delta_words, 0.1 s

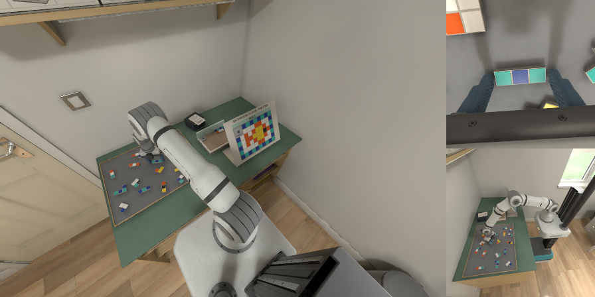R -433 803 546, 1 100 0, 99 -1 14, 73. Base. Head -36 51. Camera 827, 0 78 63, 100 0 0

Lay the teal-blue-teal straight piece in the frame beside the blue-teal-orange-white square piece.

R right 0 tipaway 0 close 11 B500500500
